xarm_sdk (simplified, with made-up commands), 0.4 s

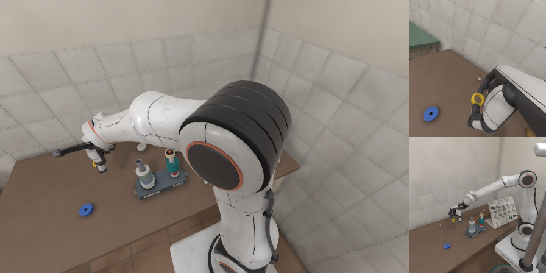R 543 363 181, -4 25 -97, 97 25 2, 18, tips 24 39 154, 25 93 156, 9 64 89, -14 61 80, -31 59 73. Base. Camera 15 126 737, 64 -28 -71, -40 -92 0
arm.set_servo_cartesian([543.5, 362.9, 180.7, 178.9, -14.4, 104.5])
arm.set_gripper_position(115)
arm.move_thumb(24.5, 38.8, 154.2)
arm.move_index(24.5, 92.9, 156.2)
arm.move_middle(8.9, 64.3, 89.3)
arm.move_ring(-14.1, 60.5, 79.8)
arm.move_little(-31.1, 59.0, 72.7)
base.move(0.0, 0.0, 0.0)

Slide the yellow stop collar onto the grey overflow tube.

arm.set_servo_cartesian([504.3, 280.7, 216.8, 180.0, -13.9, 111.9])
arm.set_gripper_position(22)
arm.move_thumb(25.2, 44.5, 152.5)
arm.move_index(25.4, 87.2, 153.6)
arm.move_middle(8.9, 64.3, 89.0)
arm.move_ring(-14.2, 60.8, 79.3)
arm.move_little(-29.9, 58.9, 73.5)
